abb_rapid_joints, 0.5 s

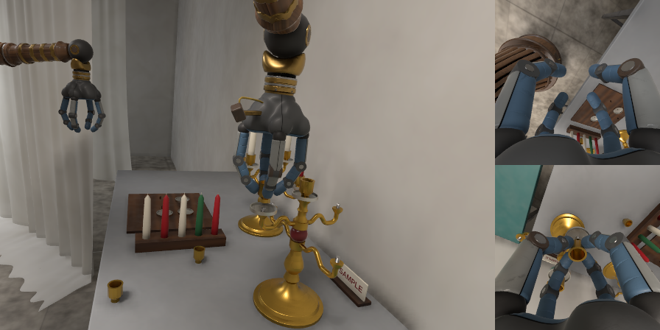R joints 85 96 -110 109 90 -69 -27, 535 -563 289, 0 1 -100, 63 77 1, 25, tips 0 -23 179, 23 0 179, 0 22 179, -22 0 179. L joints 84 66 -100 132 66 -98 -83, 471 359 259, 0 0 -100, 66 75 0, 59, tips 0 40 179, 39 0 179, 0 -39 179, -39 0 179. Torso joints 466. Camera 93 -936 468, 69 68 -24, 71 -69 11
T_ROB_R: MoveAbsJ [84.5,96.5,-109.8,109.3,90.0,-68.9,-27.1], vmax, fine, tool0;
T_ROB_R: g_MoveTo 25.0;
T_ROB_R: Set_thumb [0.0,-22.6,178.7];
T_ROB_R: Set_index [22.7,0.0,178.7];
T_ROB_R: Set_middle [-0.1,21.9,178.5];
T_ROB_R: Set_ring [-21.9,-0.2,178.7];
T_ROB_L: MoveAbsJ [83.8,66.4,-100.0,131.7,65.8,-98.1,-83.1], vmax, fine, tool0;
T_ROB_L: g_MoveTo 59.4;
T_ROB_L: Set_thumb [0.0,39.7,178.7];
T_ROB_L: Set_index [39.4,0.0,178.9];
T_ROB_L: Set_middle [0.0,-39.3,178.9];
T_ROB_L: Set_ring [-39.3,0.0,178.9];
Set_torso [466.1];

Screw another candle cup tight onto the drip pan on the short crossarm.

T_ROB_R: MoveAbsJ [84.4,96.5,-110.2,109.4,89.2,-68.4,-75.6], vmax, fine, tool0;
T_ROB_R: g_MoveTo 10.5;
T_ROB_R: Set_thumb [0.0,-13.2,174.2];
T_ROB_R: Set_index [7.8,-0.6,170.7];
T_ROB_R: Set_middle [0.6,7.4,171.6];
T_ROB_R: Set_ring [-7.7,0.0,171.5];
T_ROB_L: MoveAbsJ [83.9,66.4,-100.0,131.7,65.7,-98.1,-83.1], vmax, fine, tool0;
T_ROB_L: g_MoveTo 59.3;
T_ROB_L: Set_thumb [0.0,40.5,178.6];
T_ROB_L: Set_index [39.3,0.0,178.9];
T_ROB_L: Set_middle [0.0,-39.2,178.9];
T_ROB_L: Set_ring [-39.3,0.0,179.0];
